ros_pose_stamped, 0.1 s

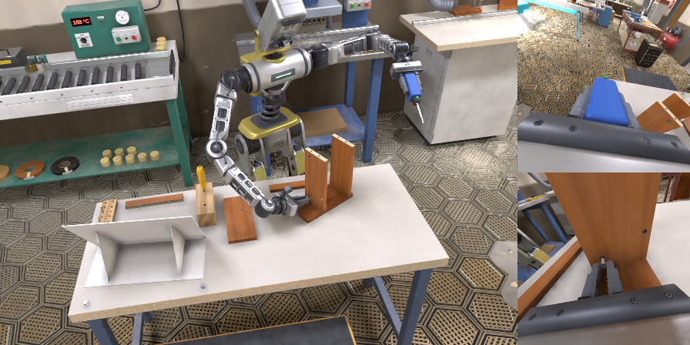R 456 -132 41, -11 93 -35, 99 12 0, 12. L 502 339 405, 82 -40 -41, -44 -90 0, 42. Base. Camera 1516 -859 1194, -70 35 -62, 49 87 -7
right_pose: {position: {x: 0.4559, y: -0.1320, z: 0.0406}, orientation: {x: -0.545, y: -0.615, z: -0.378, w: 0.425}}
right_gripper: {position: 0.0124}
left_pose: {position: {x: 0.5021, y: 0.3389, z: 0.4050}, orientation: {x: 0.818, y: -0.187, z: 0.530, w: 0.122}}
left_gripper: {position: 0.0418}
base: {forward: 0.0000, left: 0.0000, turn_left: 0.000}

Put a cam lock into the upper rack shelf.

right_pose: {position: {x: 0.4554, y: -0.1269, z: 0.0406}, orientation: {x: -0.545, y: -0.615, z: -0.378, w: 0.426}}
right_gripper: {position: 0.0000}
left_pose: {position: {x: 0.5018, y: 0.3388, z: 0.4059}, orientation: {x: 0.818, y: -0.187, z: 0.531, w: 0.122}}
left_gripper: {position: 0.0317}
base: {forward: -0.0003, left: 0.0000, turn_left: 0.000}
